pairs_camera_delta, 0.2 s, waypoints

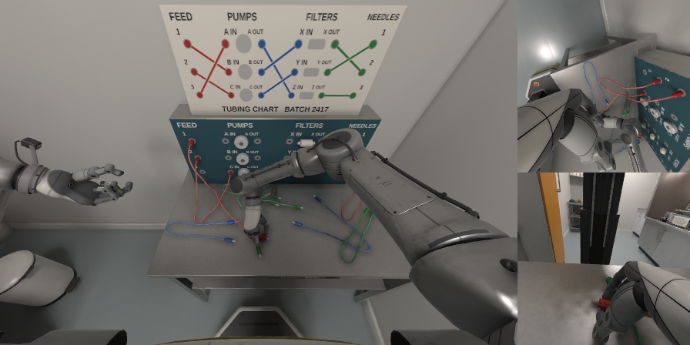R 25 262 695, 40 75 53, -39 66 -64, 10, tips 17 32 122, 18 69 124, 7 47 80, -11 43 71. L -357 16 465, 95 -22 21, 0 -69 -72, 17, tips 16 -28 122, 17 -74 123, 7 -47 80, -11 -44 71. Base. Head 0 46. Camera 687, 0 -69 -72

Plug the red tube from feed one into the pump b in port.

R: position x=-3 y=+1 z=-1 grip=-7 thumb thumb_x=+1 thumb_y=+5 thumb_z=+0 index index_x=+1 index_y=-6 index_z=+0 middle middle_x=-1 middle_y=+0 middle_z=+0 ring ring_x=+0 ring_y=+1 ring_z=-1 | L: position x=+0 y=+0 z=+0 grip=+1 thumb thumb_x=+0 thumb_y=+0 thumb_z=+0 index index_x=+0 index_y=+0 index_z=+0 middle middle_x=+0 middle_y=+0 middle_z=+0 ring ring_x=+0 ring_y=+0 ring_z=+0 | base forward=+0 left=+0 turn_left=+0.0
